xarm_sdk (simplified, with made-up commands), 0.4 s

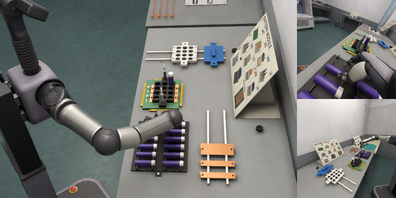R 386 -282 49, -38 32 -87, 64 76 0, 13, tips 12 21 104, 12 57 105, 6 37 62, -8 34 55. Base. Camera -195 -1310 1263, 36 65 -67, 82 -56 -9
arm.set_servo_cartesian([386.4, -281.8, 48.7, 179.9, -30.0, 139.9])
arm.set_gripper_position(137)
arm.move_thumb(12.3, 21.4, 104.4)
arm.move_index(12.2, 57.4, 105.4)
arm.move_middle(5.6, 36.6, 61.9)
arm.move_ring(-8.2, 34.0, 55.5)
base.move(0.0, 0.0, 0.0)

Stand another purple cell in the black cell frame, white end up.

arm.set_servo_cartesian([387.8, -283.7, 25.1, 179.8, -30.1, 140.4])
arm.set_gripper_position(196)
arm.move_thumb(12.3, 17.4, 104.4)
arm.move_index(12.2, 61.3, 105.4)
arm.move_middle(5.5, 36.6, 61.5)
arm.move_ring(-8.2, 34.2, 55.6)
base.move(0.0, -0.2, 0.0)
